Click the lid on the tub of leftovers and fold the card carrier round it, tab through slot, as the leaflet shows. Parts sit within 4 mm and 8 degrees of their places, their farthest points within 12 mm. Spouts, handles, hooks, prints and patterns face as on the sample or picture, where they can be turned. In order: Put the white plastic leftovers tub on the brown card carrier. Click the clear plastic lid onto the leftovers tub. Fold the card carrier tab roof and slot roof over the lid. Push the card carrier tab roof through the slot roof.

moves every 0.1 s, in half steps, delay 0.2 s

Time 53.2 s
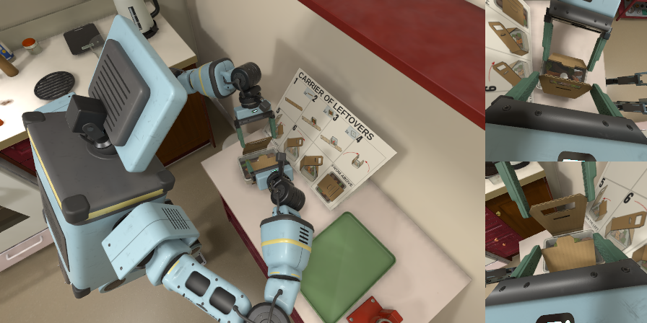C561 R508687355474550583595499530099e505653235 L504676366517585451405500468100e427659417

L500500500
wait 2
L501504498497500501500
L501508496496500499500
L502512494489500498500
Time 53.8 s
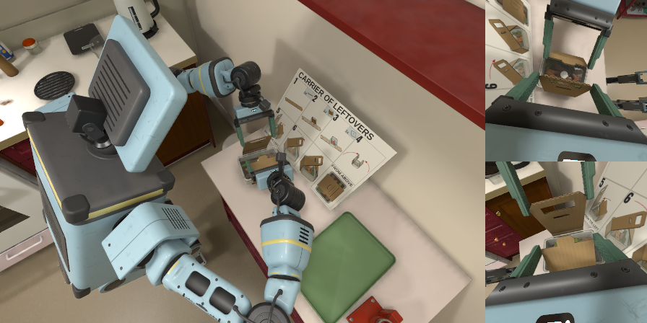C561 R508687355474550583595500530099e505653235 L504676366517586451405500468099e427659417

R500500500 L503516492485500497500
L504518491483500496500
L503520488482500495500
L503520488483500496500
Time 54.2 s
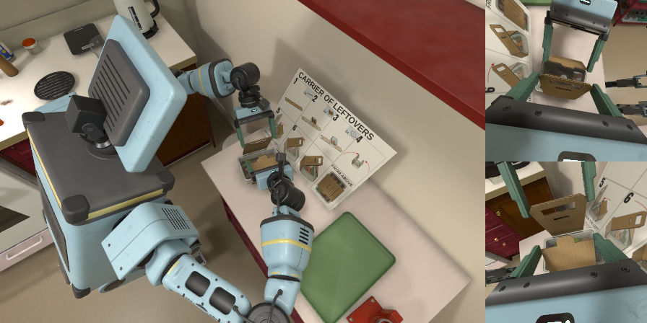C561 R508687355474550583595499531099e505653235 L504676365519580444405500468100e426663419

L503518492489500498500
L502514497496498499500
L502512501
hold
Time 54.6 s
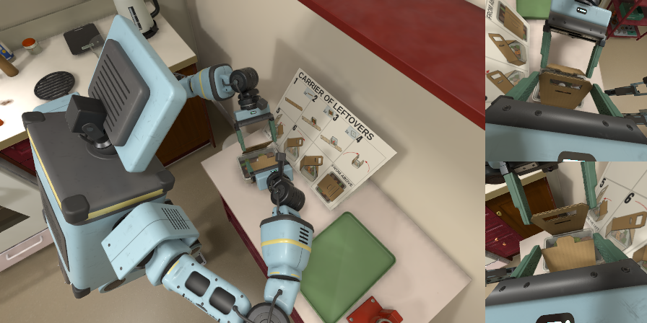C561 R507686355474549583595499531099e505653235 L505678362521573436405500469100e425668420

hold
hold
Re502506501
R503502502
hold
